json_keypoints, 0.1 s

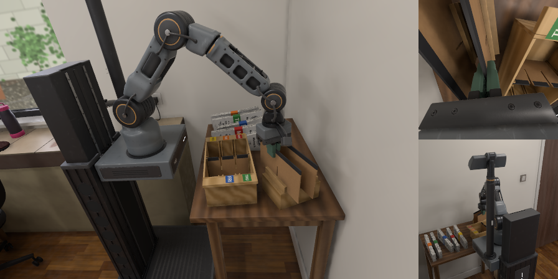R 533 -83 174, 0 0 -100, -92 -39 0, 2. Base. Camera 437 -743 606, -15 86 -49, 99 10 -12
{"arm": {"points": [532.7, -83.4, 294.5, 543.1, -78.8, 174.5, 522.5, -87.5, 174.4]}, "base": [0.0, 0.0, 0.000]}

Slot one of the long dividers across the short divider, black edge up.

{"arm": {"points": [531.8, -82.2, 326.4, 541.3, -78.1, 206.4, 522.5, -86.0, 206.4]}}
